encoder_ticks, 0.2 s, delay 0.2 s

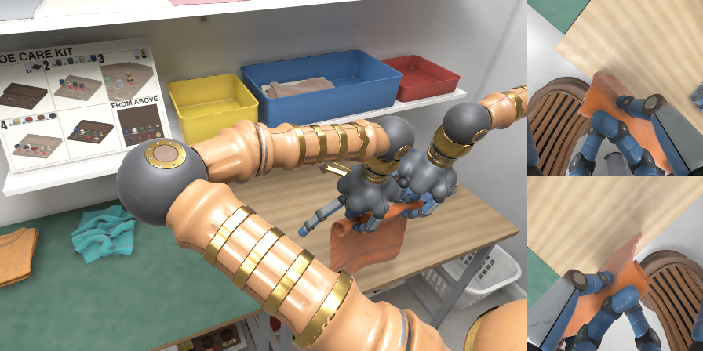R joints 39 109 -91 129 92 -74 -89, 552 -54 304, 20 6 -98, -98 0 -20, 13, tips 0 -16 180, 139 0 161, -1 17 181, 22 0 137. L joints 44 107 -89 131 91 -76 -92, 552 91 304, 20 -5 -98, 98 0 20, 13, tips 0 16 180, 139 0 161, 0 -17 181, 22 0 137. Torso joints 341. Base. Camera 79 498 920, 73 -26 -64, -33 -94 1
2489,3285,1012,3515,3092,1203,1034,13,0,-16,180,139,0,161,-1,17,181,22,0,137,2548,3260,1032,3534,3086,1179,1000,13,0,16,180,139,0,161,0,-17,181,22,0,137,341,0,0,2048

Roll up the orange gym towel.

2490,3285,1011,3515,3091,1203,1034,1,0,-12,179,139,0,161,0,13,179,22,0,138,2547,3261,1032,3534,3086,1179,999,0,0,12,179,139,0,161,0,-12,179,23,0,137,341,0,0,2048
